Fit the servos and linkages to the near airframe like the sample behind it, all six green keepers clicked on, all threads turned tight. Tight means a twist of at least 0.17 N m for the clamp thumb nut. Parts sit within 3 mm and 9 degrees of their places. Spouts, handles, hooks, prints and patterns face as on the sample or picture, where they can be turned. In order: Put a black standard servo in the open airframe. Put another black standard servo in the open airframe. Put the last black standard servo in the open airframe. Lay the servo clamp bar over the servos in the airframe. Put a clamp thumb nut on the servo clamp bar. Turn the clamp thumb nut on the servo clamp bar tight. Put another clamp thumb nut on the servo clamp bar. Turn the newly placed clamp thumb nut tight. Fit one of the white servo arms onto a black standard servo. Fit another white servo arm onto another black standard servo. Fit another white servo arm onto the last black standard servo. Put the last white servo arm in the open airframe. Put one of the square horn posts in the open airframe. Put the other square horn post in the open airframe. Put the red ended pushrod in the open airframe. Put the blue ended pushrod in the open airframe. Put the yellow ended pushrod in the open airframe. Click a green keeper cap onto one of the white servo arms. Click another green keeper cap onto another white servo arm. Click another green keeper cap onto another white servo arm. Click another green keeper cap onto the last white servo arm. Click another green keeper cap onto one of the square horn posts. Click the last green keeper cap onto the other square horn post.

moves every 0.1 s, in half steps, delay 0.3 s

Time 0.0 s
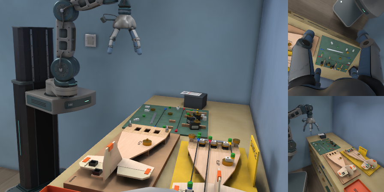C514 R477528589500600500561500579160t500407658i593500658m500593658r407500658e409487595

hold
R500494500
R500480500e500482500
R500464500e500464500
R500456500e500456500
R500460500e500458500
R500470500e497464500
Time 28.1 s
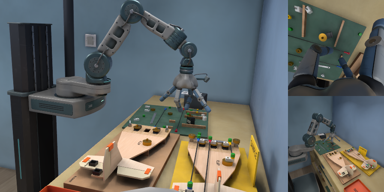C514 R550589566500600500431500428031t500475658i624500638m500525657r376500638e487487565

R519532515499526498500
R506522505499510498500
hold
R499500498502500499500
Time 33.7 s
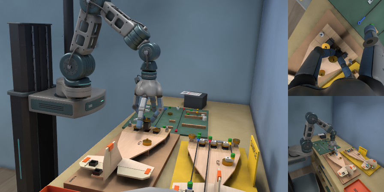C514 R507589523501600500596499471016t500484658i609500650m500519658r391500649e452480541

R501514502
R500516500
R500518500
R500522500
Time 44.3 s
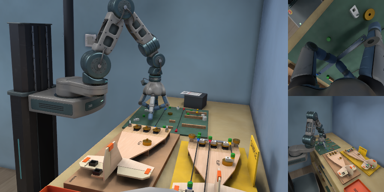C514 R515604591500600500599500484003t500489628i616500645m500512628r384500645e474482572

R500480493500492500500
R497462480500484500500i502500498r502500501
R496456452500468500500r502500501
R493462425500452500500
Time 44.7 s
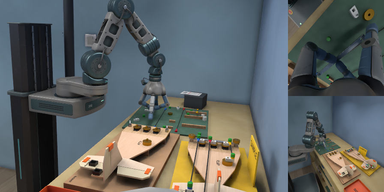C514 R516603591500600500599500485003t500489628i613500647m500512628r386500647e474482572

R492474405500442500500
R491482396498438501500
R490486395498436501500
R491486393500436500500
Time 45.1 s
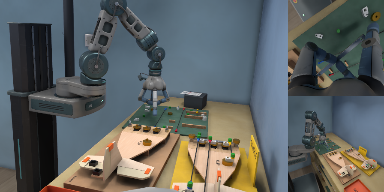C514 R515595581500600500600499508003t500489628i615500646m500512628r390500649e465479564

R490486392500436500500
R490486395498436501500
R490486395498436501500
R491488396500438500500
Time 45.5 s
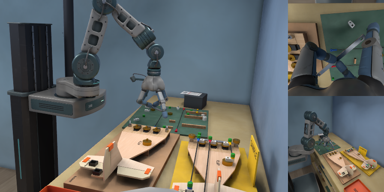C514 R512591558500600501585499552003t500489628i615500646m500512628r391500649e458479553

R491498406500444500500
R493512422498452501500
R496528455497470500500
R498536481499486498500
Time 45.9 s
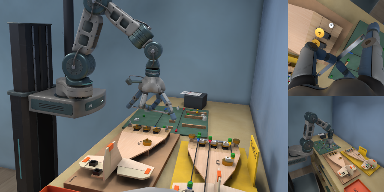C514 R510588535500600501552499586003t500489628i615500646m500512628r391500649e453480544

R499524496
hold
hold
hold
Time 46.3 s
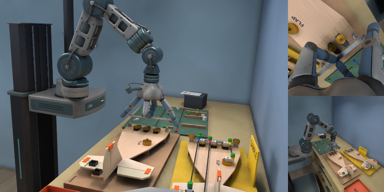C514 R509593524499600501529500596003t500489628i615500646m500512628r391500649e456482539

R501502502501502504500
R501506502502502509500e515512493
R501506502
R500506500
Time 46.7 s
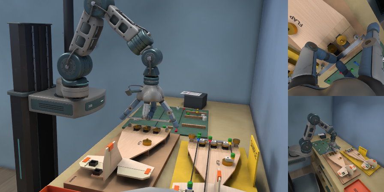C514 R509594524500600500529500596003t500489628i615500646m500512628r391500649e456482539

R500508500
R500512500
R500514500
R500514500
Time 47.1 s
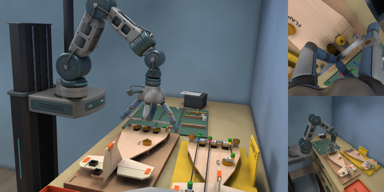C514 R509596524496600501530500595003t500489628i615500646m500512628r391500649e458484538

R500516500
R500518500
hold
hold
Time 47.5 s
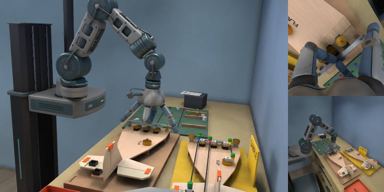C514 R509598524496600501530500595003t500489628i615500646m500512628r391500649e460485538

R498500501
hold
R500500500501500502500m500498498
R501500502t500501500m500499500
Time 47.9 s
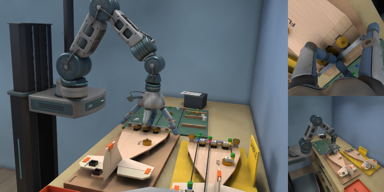C514 R509601524496600501530500595003t500489627i615500646m500512628r391500649e461485537

R501500504t500499500m500501500
R501498504t500496500m500503500
Rt500495500m500504500
R501486502t500497500
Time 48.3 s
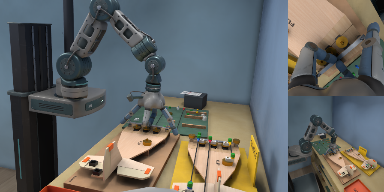C514 R509601525495600502530500595003t500489628i615500646m500512628r391500649e462486537

R500472500t500498500i504500497r493500495
R500458500499500496500i506500495r490500493
R500450500497500492500i506500495r490500493
R497456500498500494500i506500495r492500494
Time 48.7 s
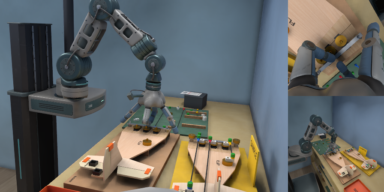C514 R509599525495600502530500595011t500485628i615500646m500515628r391500649e461485538

R497470500499500496500r494500495
R500486500
hold
Ri501500499
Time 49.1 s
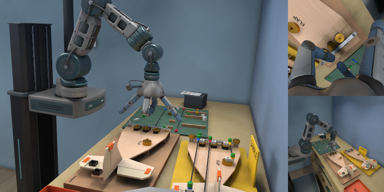C514 R509589525500600500530500595012t500484628i622500640m500516628r379500641e454481540

Rr499500499
hold
Rt500493511i496500503m500508510r504500503
Rt500471527i487500510m500531527r513500510
Rt500445531i477500516m500559531r523500516
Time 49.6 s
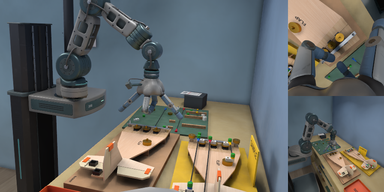C514 R509588525500600500530500595012t500484628i624500638m500516628r376500638e452481540

Rt500435518i474500515m500564520r526500515
Rm500552505r519500511
Rt500474496i489500505m500529497r511500505
hold
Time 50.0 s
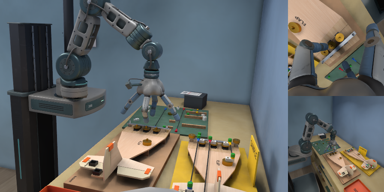C514 R509588525500600500530500595090t500444659i609500650m500553658r391500650e452481540

Rt500496499
R500496500t500505500i493500500m500495499r506500500
R502478503t500513500i487500500m500488500r512500500
R505460509500498500500i488500500m500488500r512500500
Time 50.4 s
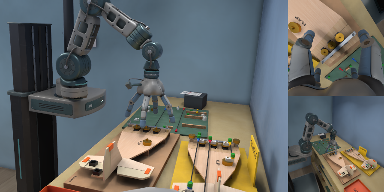C514 R509588525500600500530500595160t500407657i594500657m500592658r406500657e452481540

R510462533500492500500t500511500i488500500m500489500r512500500
R517476555500488500500t500512500i488500500m500489500r511500500
R524494567500486500500t500512500i488500500m500489500r511500500
R524506570501486502500t500511500i488500500m500489500r511500500
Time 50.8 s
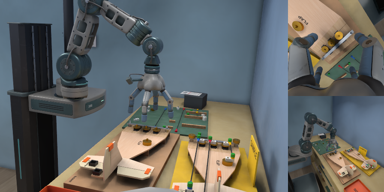C514 R509583527500600500529500596143t500419658i582500658m500581658r418500658e450480541

R524512570501486502500t500511500i488500500m500489500r511500500
R524514570500486500500t500512500i488500500m500489500r511500500
R524516570500486500500t500511500i488500500m500489500r511500500
R524516570500486500500t500512500i488500500m500489500r512500500
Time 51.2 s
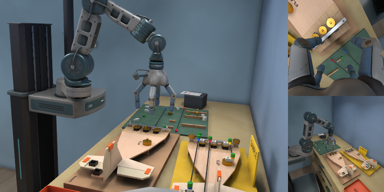C514 R514582541500600500519500598116t500433658i568500658m500569658r431500658e452479546

R524516570500486500500t500512500i488500500m500489500r512500500
R524516570500486500500t500512500i488500500m500488500r512500500
R525514569502486499500t500512500i488500500m500488500r512500500
R525514569502486499500t500513500i488500500m500487500r512500500
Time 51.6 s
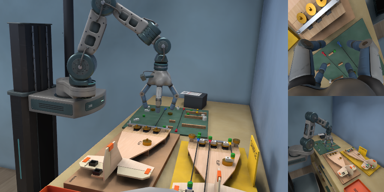C514 R520585556500600500508500600089t500448658i554500658m500556658r444500658e459480551

R524516570500486500500t500513500i487500500m500487500r513500500
R524516570500486500500t500513500i487500500m500487500r513500500
R522516569500486500500t500506500i487500500m500487500r513500500
R522514569502488499500t500505500i494500500m500494500r508500500
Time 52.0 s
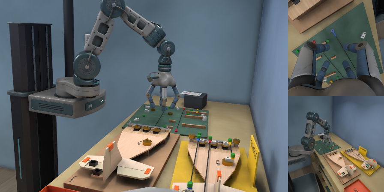C514 R525589571500600500498500600059t500464658i540500658m500542658r458500658e467482558

R524514570502488499500i495500500m500493500r506500500
R524516570502486499500t500504498i496500498m500495498r504500498
R524516570500486500500t500508496i487500495m500487495r512500495
R522516569500486500500t500499500i499500500m500498500r502500500
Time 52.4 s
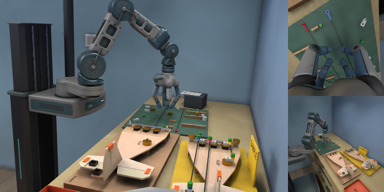C514 R530592587500600500488500599037t500473658i528500658m500530658r471500658e474484566

R523522566499486498500t500498501m500501501e528526539
R520528558500488497500t500496502
R513534540502492499500
R507536522502494499500
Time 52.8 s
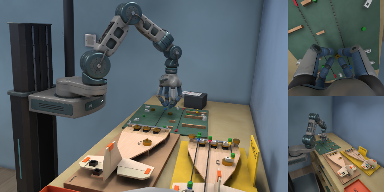C514 R536596602499600500477500597026t500477656i521500656m500522656r477500656e482488575

R503524508
hold
R499498498500500500500
hold
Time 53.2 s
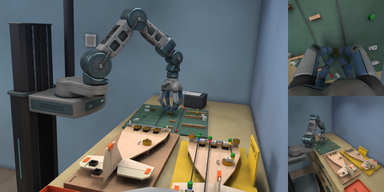C514 R538603609500600500471500596031t500475657i525500657m500525657r475500657e488493582

R500500500
R500502500
R500510500
R500518500
R500522500
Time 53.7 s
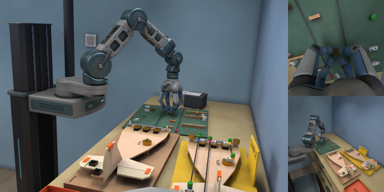C514 R538603609500600500471500596031t500475657i525500657m500525657r475500657e488494582

R502520499
hold
R500502500
Rt500505500i495500500m500496500r505500500
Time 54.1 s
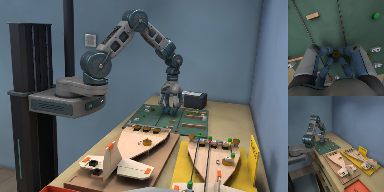C514 R538606609500600500471500596031t500475657i525500657m500525657r475500657e489495583

hold
Rt500505500i495500500m500495500r505500500
Rt500505500i495500500m500495500r505500500
Rt500505500i495500500m500495500r505500500
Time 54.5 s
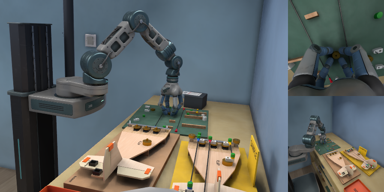C514 R538608609500600500471500596030t500476657i525500658m500525657r475500658e490496583

Rt500501500i494500500m500495500r505500500
R500502500t500502499i496500498m500497498r503500498
hold
hold
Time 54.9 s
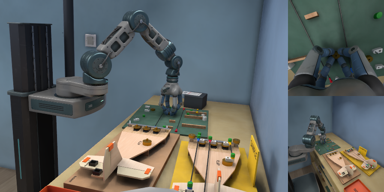C514 R538608609500600500471500596019t500481658i520500658m500520658r481500658e490496583

hold
hold
R502480499
R500458493
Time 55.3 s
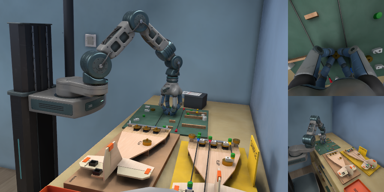C514 R538608609500600500471500596019t500481658i520500658m500520657r481500657e490496583

R496448472500498500500
R493450448500496500500
R490460425500496500500
R489468410500494500500
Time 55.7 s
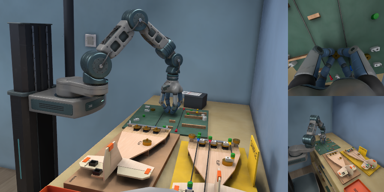C514 R538603609500600500471500596019t500481658i519500658m500520657r481500657e488494582

R488474403501494502500
R488478399500494503500
R488480399498494501500
R486480400500494500500
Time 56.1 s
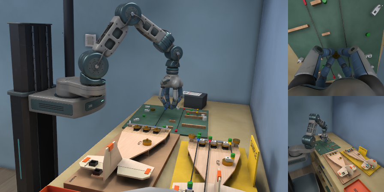C514 R536594594501600500468500595019t500481658i519500658m500520657r481500657e481488572

R487478401500494500500
R488478399498494501500
R487480401498494501500
R487480401500496500500
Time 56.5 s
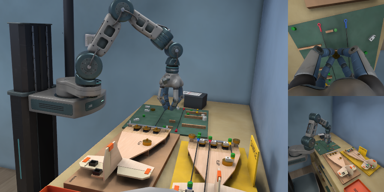C514 R533590572500600500463500593019t500481658i519500658m500520657r481500657e474485560

R489480400500496500500
R489478400499494498500
R489480400498494501500
R487482401498494501500
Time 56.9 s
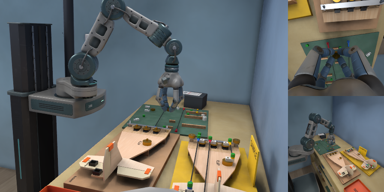C514 R530585551500600500460500591019t500481658i519500658m500520657r481500657e468484550

R489494413500494500500
R491506429
R495524458
R499534486
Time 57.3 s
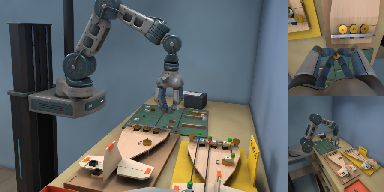C514 R527581529500600500455500589019t500481658i519500658m500520657r481500657e464484542

R499524498
hold
hold
hold
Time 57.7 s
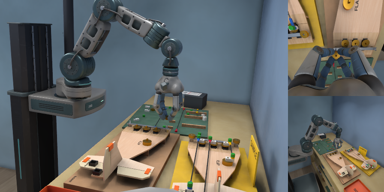C514 R526585519500600501454499589019t500481658i519500658m500520657r481500657e465486537

R501502502
R503504500500498500500
R503506500
R501506502
R500510500
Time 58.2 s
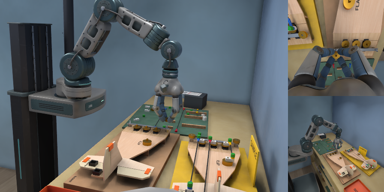C514 R526586519500600500454500589019t500481658i519500658m500520657r481500657e466486537

R500512500
R500514500
R500516500
R500518500
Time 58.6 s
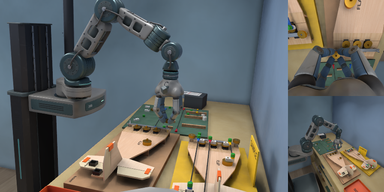C514 R526588519500600500453500588019t500481658i519500658m500520657r481500657e467487537

R500520500
R500512500
hold
hold
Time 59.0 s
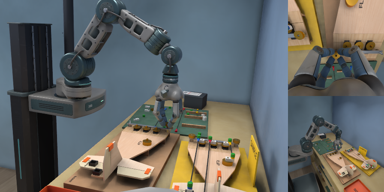C514 R527591519500600500453500588019t500481658i519500658m500520657r481500657e468488537

R499500498500546500500t500503498i495500498m500496499r504500499e496502498
R500500500500590500500t500506496i490500495m500491496r509500496
R500500500500608500500t500508496i487500494m500488495r512500495
R500500500500608500500
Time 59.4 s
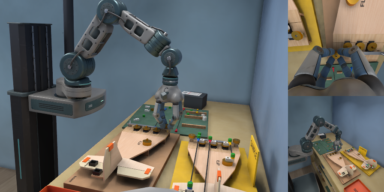C514 R527593519500600500453500588019t500482658i519500658m500520657r481500657e469488536

R500500500500608500500
R500500500500608500500
R500500500500608500500
R500500500500608500500
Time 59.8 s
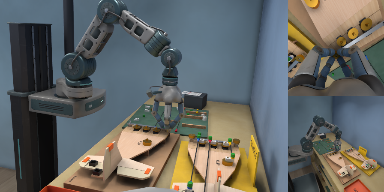C514 R526593519500600500524500597017t500482657i518500657m500519657r482500657e469488537

R502500499500610500500
R502500499500610500500
R502500499500608500500e504498502
R502500499500608500500
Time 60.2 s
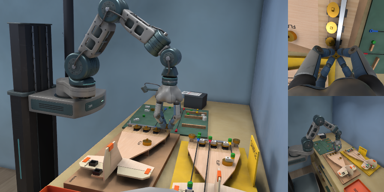C514 R526593519501600500587500549017t500482657i518500657m500519657r482500657e470487538

R502500499500608500500
R502500499500610500500
R502500499500610500500
R502500499500608500500
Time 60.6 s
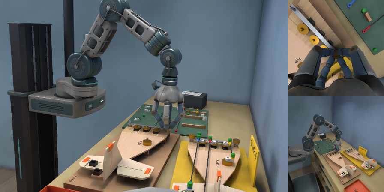C514 R526593519500600500596500471017t500482657i519500657m500519657r482500657e471486540

R502500499500608500500
R500500497500608500500
R500500497500608500500
R500500497500608500500e502498506
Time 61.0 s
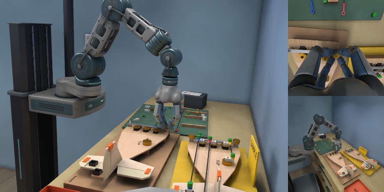C514 R526593519500600500544500410017t500482657i518500657m500519657r482500657e473485542

R500500497499610498500
R500500497499610498500
R502500499500608500500
R500500497500608500500
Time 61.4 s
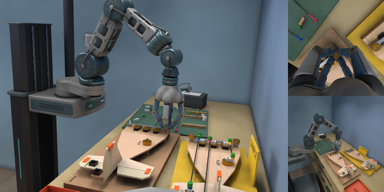C514 R526593519500600500466500406017t500482657i518500657m500519657r482500657e474485543

R500500497500608500500
R499500498498602501500
R499500498498564501500
R499500498500524500500
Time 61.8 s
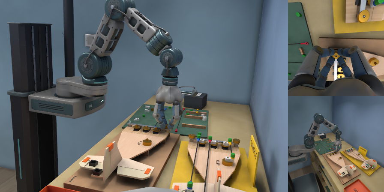C514 R526593519500600500408500461017t500482657i518500657m500519657r482500657e476484546

hold
hold
R500500500500494500500t500505498i492500496m500492496r509500496
R499500498500484500500t500502499i497500499m500497499r503500499
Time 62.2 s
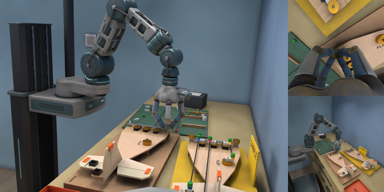C514 R526593519500600500400500509017t500482657i518500657m500519657r482500657e477484548

R499500498500450500500t500499500i501500500m500501500r499500500e494500489
R500500500500414500500t500497500i503500500m500503500r497500500
R499500498500398500500t500496500i503500500m500504500r496500500
R500500500500394500500i503500500
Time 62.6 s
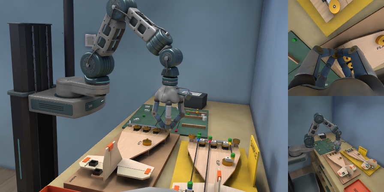C514 R526593519500600500400500504018t500482657i518500657m500519657r481500658e477484548

R500500500500394500500m500501500
R500500500500394500500
R500500500500396500500i501500500m500501500
R500500500500396500500
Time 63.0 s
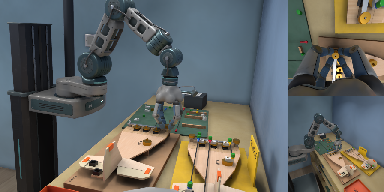C514 R526593519500600500421500439025t500478657i522500657m500523657r477500658e475484545

R500500500500394500500t500499500i501500500
R500500500500394500500e489504486
R501500502500396500500
R500500500502396499500
